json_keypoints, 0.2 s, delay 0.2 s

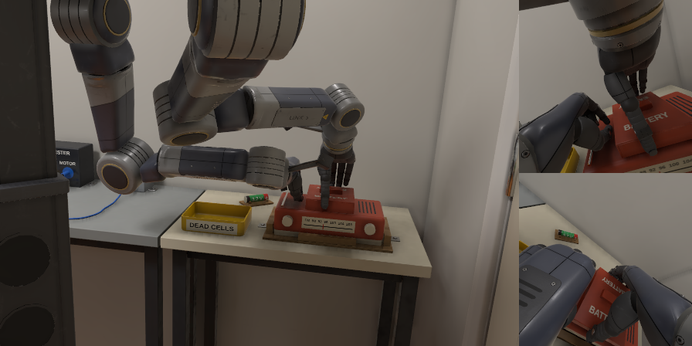R 527 65 88, 0 0 -100, 74 67 0, 96, tips 16 -11 123, 21 113 120, 4 112 123, -12 112 119, -28 103 103. L 492 112 80, 55 16 -82, -55 -67 -50, 0, tips 17 -42 121, 16 -60 125, 6 -44 74, -10 -40 66, -22 -39 60. Base. Camera -233 -623 395, 62 75 -25, 78 -63 5
{"right": {"points": [527.3, 65.1, 207.7, 484.0, 26.1, 87.8, 570.3, 103.7, 87.6], "thumb": [15.5, -10.7, 122.9], "index": [21.0, 112.6, 119.9], "middle": [4.0, 112.0, 123.0], "ring": [-12.4, 111.9, 119.2], "little": [-27.6, 102.8, 103.1]}, "left": {"points": [426.4, 92.4, 178.4, 486.6, 105.5, 75.0, 497.6, 118.9, 85.0], "thumb": [16.8, -42.0, 120.7], "index": [16.0, -60.0, 125.3], "middle": [6.2, -43.8, 74.5], "ring": [-10.0, -39.9, 65.9], "little": [-21.8, -38.8, 59.6]}, "base": [0.0, 0.0, 0.000]}

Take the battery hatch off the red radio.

{"right": {"points": [528.0, 64.4, 228.6, 486.3, 27.1, 108.4, 570.9, 102.1, 108.9], "thumb": [14.5, 35.3, 122.9], "index": [20.2, 86.8, 125.9], "middle": [4.0, 93.0, 125.0], "ring": [-11.7, 101.6, 122.2], "little": [-27.8, 103.8, 102.2]}, "left": {"points": [426.3, 91.5, 166.2, 473.4, 91.9, 52.2, 505.5, 130.2, 79.9], "thumb": [6.2, 0.2, 124.2], "index": [16.0, -60.3, 125.4], "middle": [6.2, -43.7, 74.0], "ring": [-10.1, -40.1, 66.2], "little": [-21.5, -38.8, 59.6]}, "base": [0.0, -0.1, 0.000]}
